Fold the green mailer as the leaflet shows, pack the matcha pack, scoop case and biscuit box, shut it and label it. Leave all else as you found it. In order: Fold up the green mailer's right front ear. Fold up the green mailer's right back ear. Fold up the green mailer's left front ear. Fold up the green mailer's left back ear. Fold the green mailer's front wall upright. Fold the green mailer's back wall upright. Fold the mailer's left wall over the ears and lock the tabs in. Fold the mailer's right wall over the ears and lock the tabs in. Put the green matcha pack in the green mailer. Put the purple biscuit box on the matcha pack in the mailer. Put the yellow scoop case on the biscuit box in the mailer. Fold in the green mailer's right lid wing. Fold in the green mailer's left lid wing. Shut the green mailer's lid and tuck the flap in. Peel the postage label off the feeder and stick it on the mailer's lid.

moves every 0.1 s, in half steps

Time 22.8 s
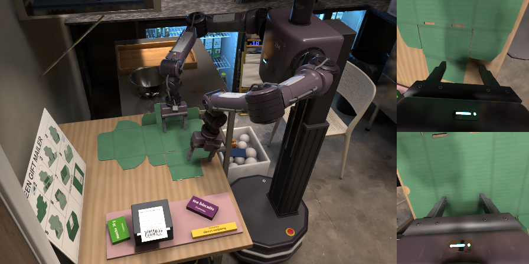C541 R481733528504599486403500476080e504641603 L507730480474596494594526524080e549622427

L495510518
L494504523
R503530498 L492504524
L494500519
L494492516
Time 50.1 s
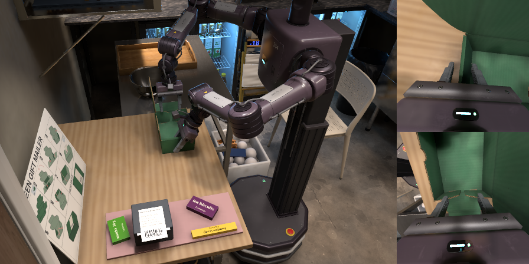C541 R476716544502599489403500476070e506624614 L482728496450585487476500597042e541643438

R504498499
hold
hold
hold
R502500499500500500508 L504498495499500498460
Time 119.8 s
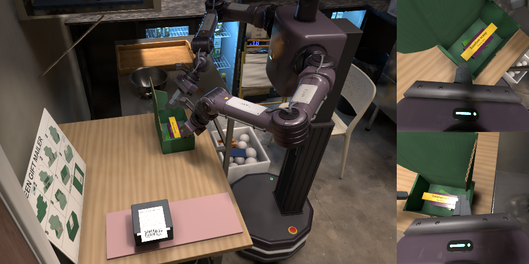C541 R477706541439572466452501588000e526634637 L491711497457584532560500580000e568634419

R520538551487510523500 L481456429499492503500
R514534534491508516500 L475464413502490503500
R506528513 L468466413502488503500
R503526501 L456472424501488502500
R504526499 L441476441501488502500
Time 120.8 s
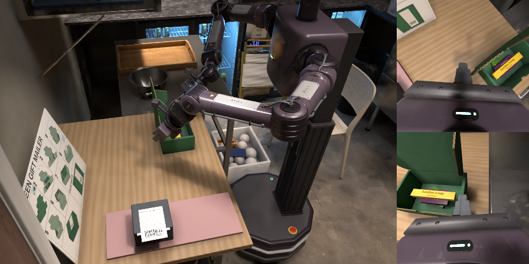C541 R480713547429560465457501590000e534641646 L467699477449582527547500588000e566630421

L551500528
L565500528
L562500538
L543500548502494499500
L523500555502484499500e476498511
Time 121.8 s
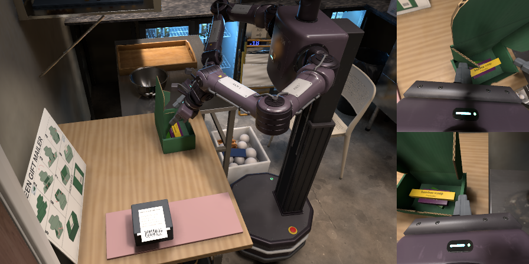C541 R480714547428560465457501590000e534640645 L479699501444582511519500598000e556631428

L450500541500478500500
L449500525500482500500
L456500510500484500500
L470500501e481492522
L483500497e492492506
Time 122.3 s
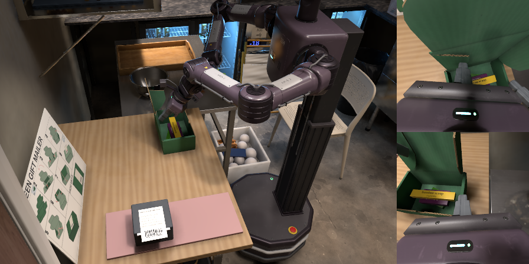C541 R480713546428560465457502590000e534640645 L468699505443582503506500600000e545631439

hold
R511538505 L497498499
hold
hold
L527498508501500502540
L557496517498500501540
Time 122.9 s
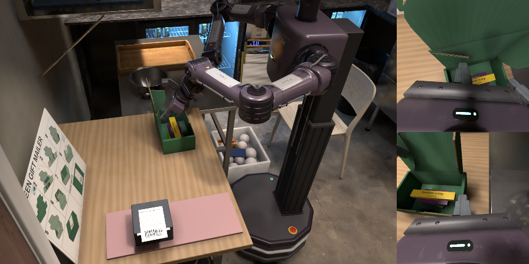C541 R480713546428560465457502590000e534640645 L472699506442582504506500600000e546630439

L558486514488506503540
L543474510476514507540
L536470507468516507540
L533468506468516507540e479454533
L533466506470516509532e481438537
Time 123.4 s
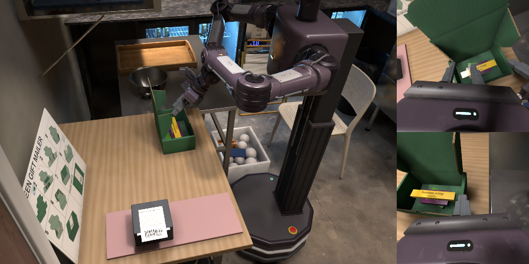C541 R480713546428560465457502590000e534640645 L484691509437577492518524595043e543624443

L532466505468516510500e483434543
L525464505467516508500e485434549
L515462504468516507500e493424553
L501456502470516509500e501420555
L493452500470514509500e506428552
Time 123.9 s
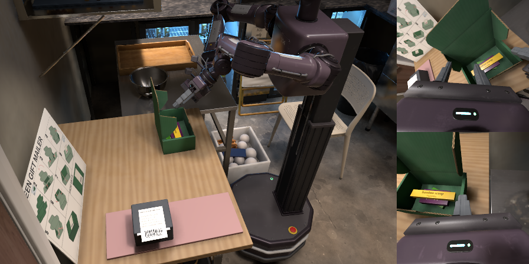C541 R480713546428560464457502590000e534640645 L488680510428567481528553580054e541604456

L486452500470514509500e508438548
L482452502470516509500e513442544
L482450502470516509500e518444544
L482448502470516509500e524446542
L481450503470516509500e526448542
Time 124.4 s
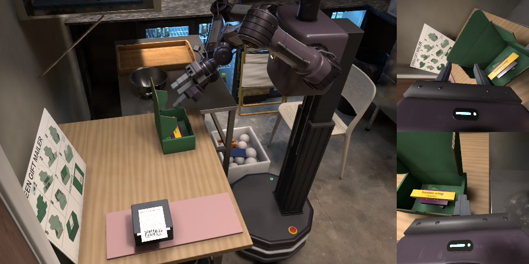C541 R480713546428560464457502590000e534640645 L483666511420554475533576556054e545587468

L477454501470516509500e528452541
L463460499470516509500e528456541
L449468493470516509500e520472533
L432478488470516509500e504492517
L421486486470516509500e487514499
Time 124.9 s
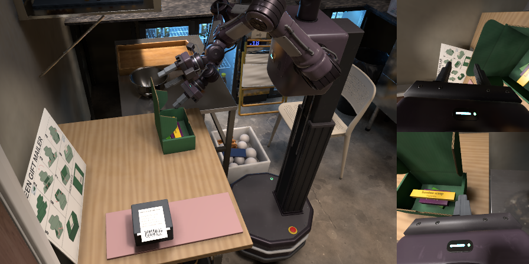C541 R480713547428560464457502590000e534640645 L469657509412539474533591526054e550578478

L417490484470516509500e480524489
L419490485472516509500e479530476
L451494488485510506500e484524477
hold
L500500500
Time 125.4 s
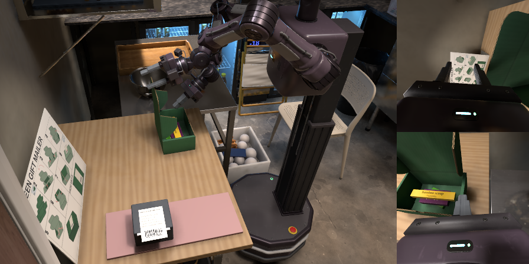C541 R480713546429560464457502590000e534640645 L456655507408531476530595508054e546583474

L501500502500500500500
hold
hold
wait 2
L499502498
L499504498
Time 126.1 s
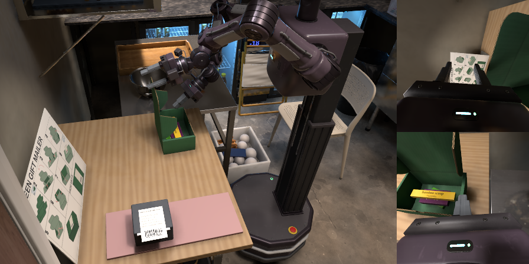C541 R480713546429560464457502590000e534640645 L456655507408531476530595508054e546583474

hold
L499502498
hold
hold
L506512498e491514494
L513524498500498500500e485522496
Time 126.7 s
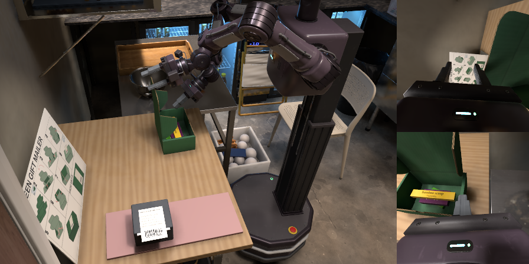C541 R480713546428560464457502590000e534640645 L457657507408531476530595508054e546585474

L517522500
L521514505
L527512508
L536518510
L541528511
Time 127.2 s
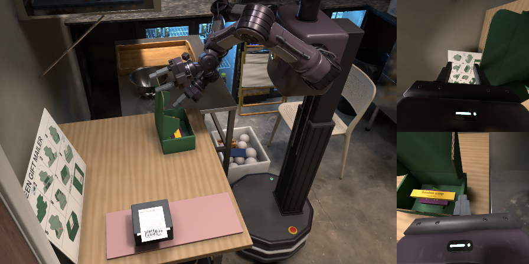C541 R480713546428560464457502590000e534640645 L464660509408530475529595508052e544587475

L541538511
L536550510
L529558507501500494500
L521552505506500484500
L518540505508500473500
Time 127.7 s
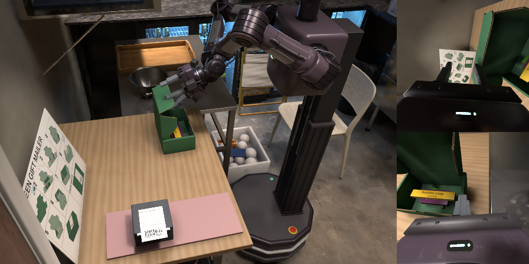C541 R480713547429560464457502590000e534640645 L473670511411538476537593510053e541591478

L517532503510500464500
L514532503510500462500
L516534502510500464500
L522540504510500464500
L525542505510500464500
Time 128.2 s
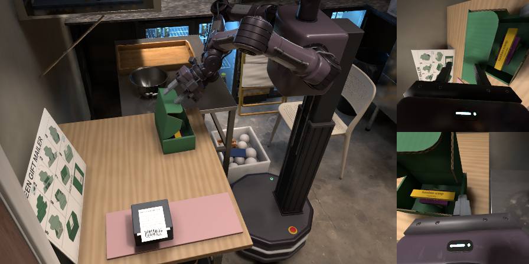C541 R480713546429560464457502590000e534640645 L478679513429567480565574518053e542592467

L523544506511500463500
L523548506511500463500
L522550504510502464500
L521552505510502464500
L518554502510500464500
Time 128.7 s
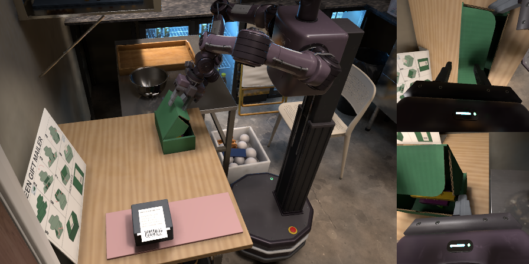C541 R480713546428560464457502590000e534640645 L485691514455588488585547523054e541598461

L517560503509500467500e487530499
L514562503507500471500
L511550502504500481500
L511546502503500486500
L504532499503500491500
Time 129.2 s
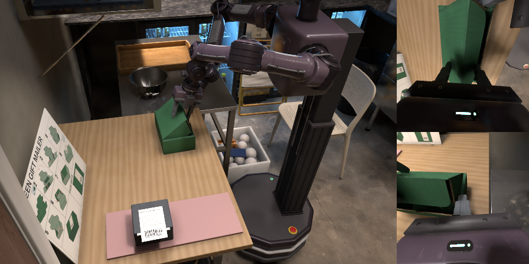C541 R480713546428560464457502590000e534640645 L488704515474596493593527525054e538606462

L504528499504500492500
L506526498503500493500
L507522500501500494500
L507518500501500494500
L507518500501500494500
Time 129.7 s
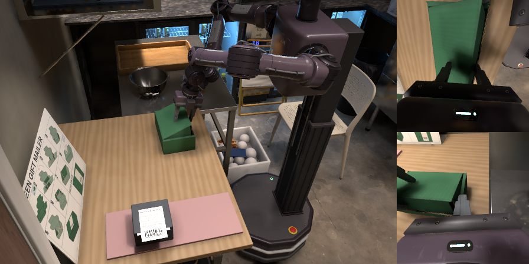C541 R480713546428560464457502590000e534640645 L490709516479598495594522525055e537609461

L504512499
hold
hold
L516508506501500497515
L532512515499498496500
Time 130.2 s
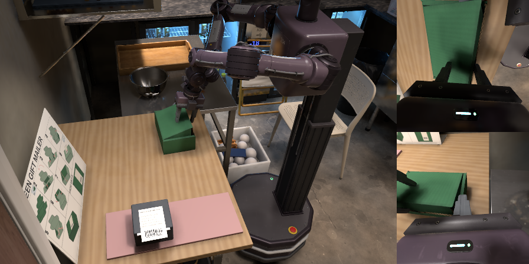C541 R480713546429560464457502590000e534640645 L493710517480598495594521526054e536610461

L533520516
L524528510e494510509
L517528503
L510524500
L507526500
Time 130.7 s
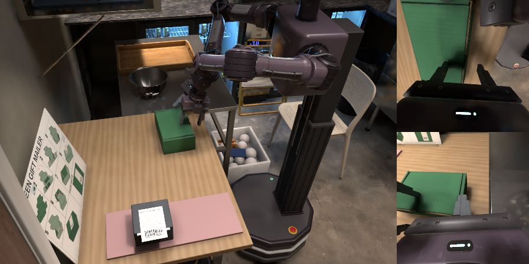C541 R480713546429560464457502590000e534640645 L498717519481598494594520526070e535613463

L506524501
L503514501
hold
hold
R511504505 L504476499
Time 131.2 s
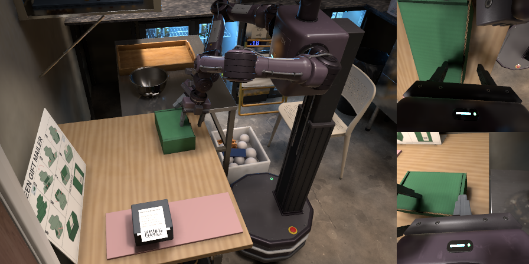C541 R480713547429561465457501590000e533640645 L498718519479598494594522526070e535614464

R511470505 L503440501
R506434501 L500416500e517452489
R506420498 L507418500e517452493
R507450500 L506448498
hold
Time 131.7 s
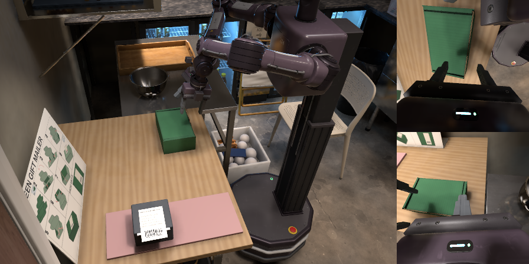C541 R481700548431564466456500590000e535636648 L499701519481598494594520526070e538604461

hold
hold
hold
hold
R505498497 L506498498
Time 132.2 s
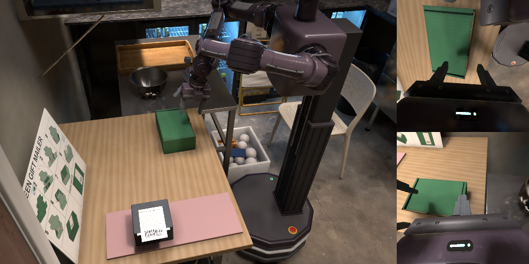C541 R481701547431564466456500590000e535636648 L498701519481598494594520526070e538604461

R507498496 L506496498
hold
L503500498
hold
hold
B501502500
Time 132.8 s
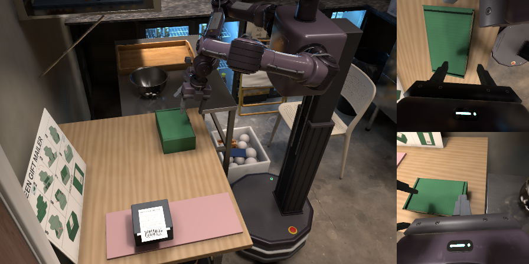C541 R481701547431564466456500590000e535636647 L499701519481598494594520526070e539604461

B504510499
B508522497
B512534496
B516544495
B519551495
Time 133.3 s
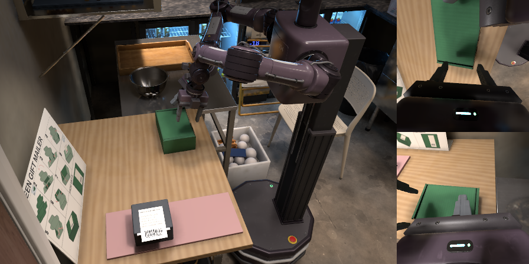C541 R477701531431564467457500590000e532636633 L494701503481598494595520525070e535604447

B521556494
B522557494
R502498503 B521555493
B518549494
B515542495
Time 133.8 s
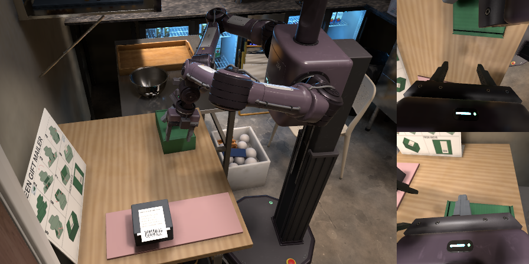C541 R470701503430564469459500591000e528636604 L486701475481598495595520523070e525604418

B512532497
B508520498
B503508499
hold
hold
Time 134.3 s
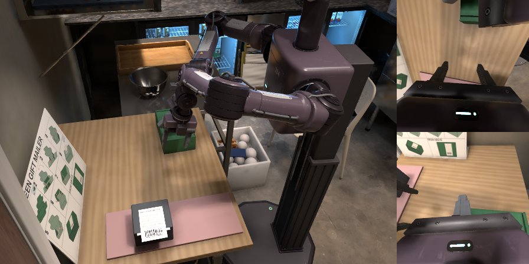C541 R468701497430564469460500592000e526636595 L485701469481598495595520522070e522604408

hold
hold
hold
hold
hold
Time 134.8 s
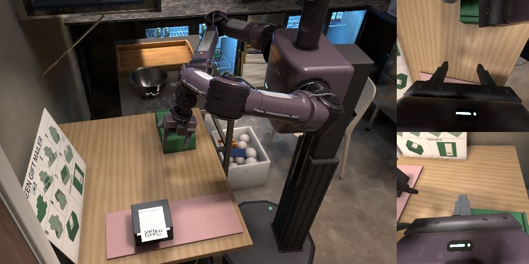C541 R468701497430564469460500592000e526636595 L484701468481598495595520522070e522604408

hold
hold
L502498474510490493466
L501500448521480488500
L502500438526476485500
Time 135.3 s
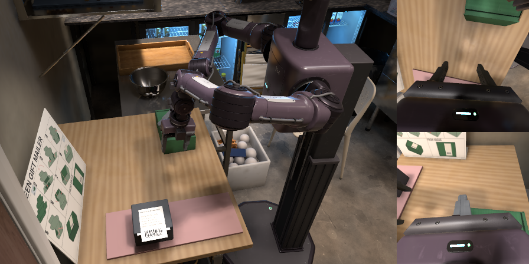C541 R468701497430564469460501592000e526636595 L484701462487599503594512533070e524606400

L501500441526476485500
L502498446526476485500
L502498446524476486500
L500498447524476486500e541520443
L500498447523478484500
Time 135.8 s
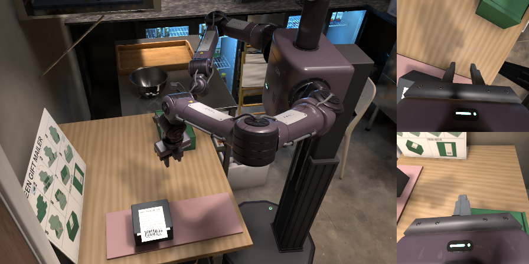C541 R468701497430564469460500592000e526636595 L484701447498597525584488554036e536612380

L499498445523478484500
L501500444526476485500
L502498446526476485500
L502498446524476486500
L500498447524476486500
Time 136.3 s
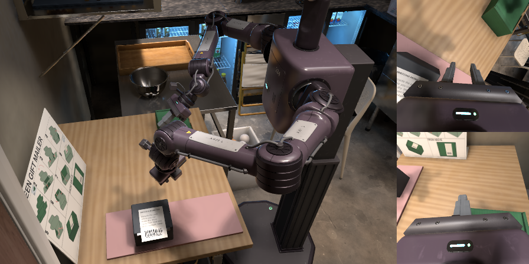C541 R468701497430564469460500592000e526636595 L484701431503588548566463565036e548619368

L499498445523476484500
L497496446523478484500
L497496446524478486500
L498496448524476486500e518510488
L500496447523476484500
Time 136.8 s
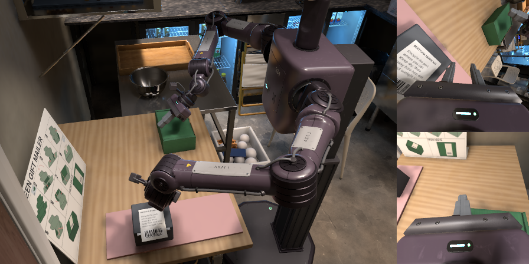C541 R468701497430564469460500592000e526636595 L482700416502574567544439566036e555624363

L497496446523476484500
L497498446524476486500
L496496445524476486500
L496496445524476486500
L496494447524478486500
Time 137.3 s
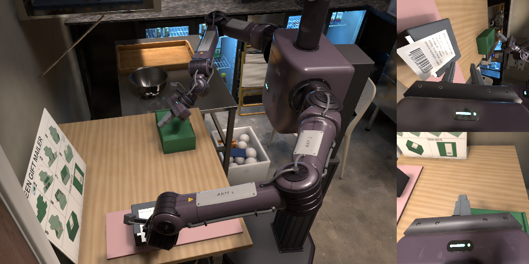C541 R468701497430564469460500592000e526636595 L481699400494556582520420556036e558628361

L496494447524478486500
L495496446523476484500
L495500443523476484500
L496508440523480487500
L493518437519482489500
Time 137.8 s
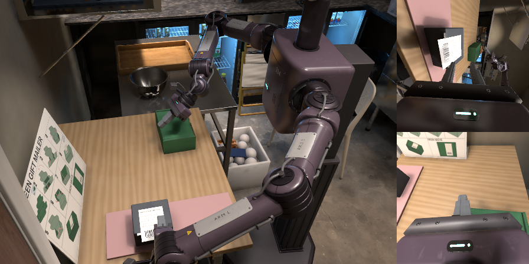C541 R468701496430564469460500592000e526636595 L479700383482539591498408539036e554633363

L489534430513486491500e451544531
L488546433508490494500e452566543
L495538467e473554531
L499522503e493526512
L501506512e498508504
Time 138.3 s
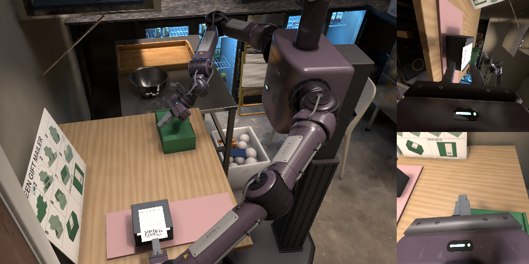C541 R468701496430564469460500592000e526636595 L476709373478534591492406533036e547644370

Le498506504
hold
hold
hold
hold
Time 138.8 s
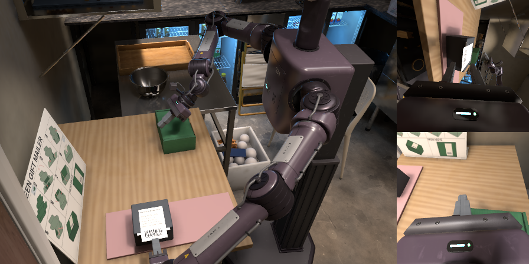C541 R468701496430564469460500592000e526636595 L476710373478534591492406533036e547644369

R501498504 L502496506
R500498507 L501494509
hold
hold
hold
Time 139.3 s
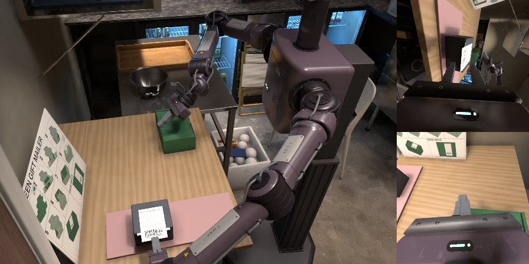C541 R468701497430564469460500592000e526636595 L476709374478534591492406533036e547644369

R503500501 L500502529
R504500499 L495508554
L493504551
L496502534
L500498517
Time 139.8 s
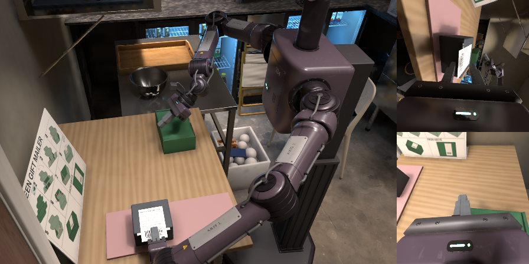C541 R468701497430564469460500592000e526636595 L474711384478534591492406534036e549643368

L503498508
L502496503502500499500
hold
hold
L502498503498500501464
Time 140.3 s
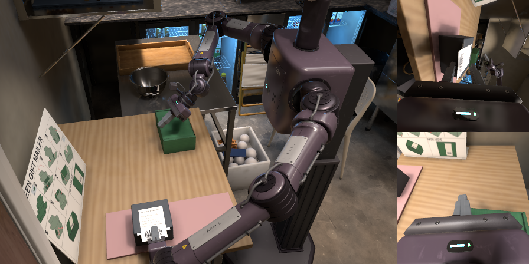C541 R468701497430564469460500592000e526636595 L474711384478534592492406533036e549643368

hold
hold
hold
R501498502
hold
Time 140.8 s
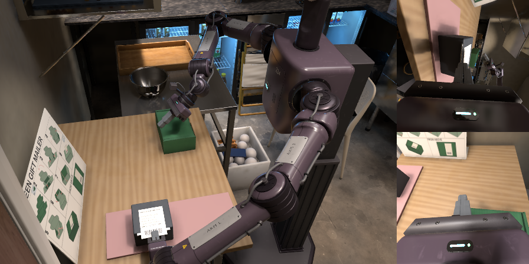C541 R468701497430564469460500592000e526636595 L474710384478534591492406533000e549643368

hold
hold
L504488495
L507474488
L508458483
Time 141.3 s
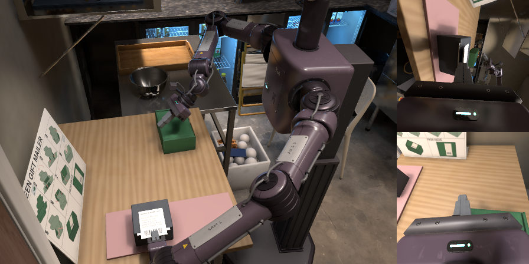C541 R468701497430564469460500592000e526636595 L475707382478534591492406533000e550642367

L508446487
L507438488
L504438492
L503458498
hold
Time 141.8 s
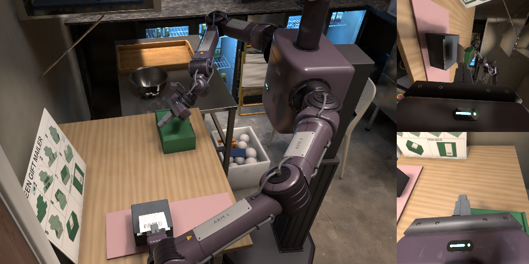C541 R468701497430564469460500592000e526636595 L476694379478534591492406533000e553633364

hold
hold
hold
hold
B494496503
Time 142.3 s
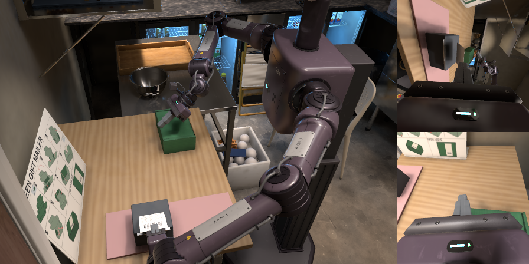C541 R468701497430564469460500591000e526636595 L476694379478534591492406533000e553633364

B482488507
B470479512
R514494510498500501500 B461473516
B455469519
B452467519
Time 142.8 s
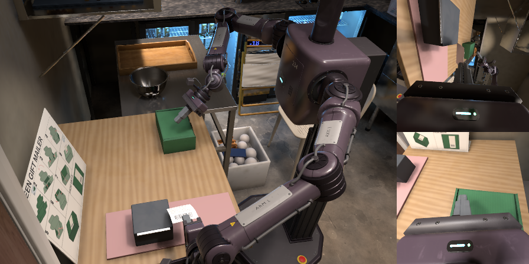C541 R487700505432564465455501589000e537636605 L501694388473534590491406533000e576632374

B454467519
R493502497 B458470518
B465476515
B475483510
B487491506
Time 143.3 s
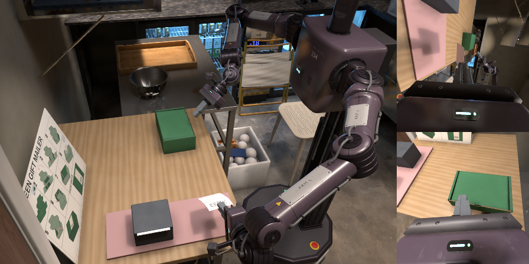C541 R503700515434564461450501586000e549636617 L524694399468534588489406532000e600633391

hold
hold
hold
hold
hold
